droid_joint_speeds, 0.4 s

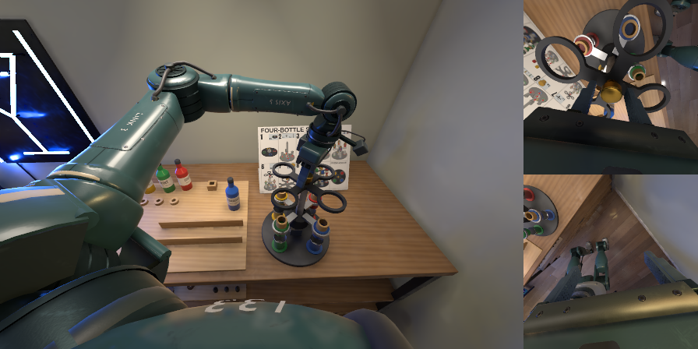R joints -7 125 39 117 -45 96 -136, 310 -278 459, 0 0 -100, 0 -100 0, 110. L joints 104 27 -100 92 -81 93 147, 482 120 279, 1 13 -99, -99 11 1, 50. Torso joints 439. Base. Head 30 40. Camera 103 42 597, 66 38 -64, 50 -87 0

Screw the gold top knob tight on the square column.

[0.00, 0.00, 0.00, 0.00, 0.00, 0.00, 0.00, 0.00, -0.01, -0.02, -0.01, -0.09, 0.11, 0.03, 0.74, 0.78, 0.000, 0.000, 0.000, 0.000, 0.00, 0.00]
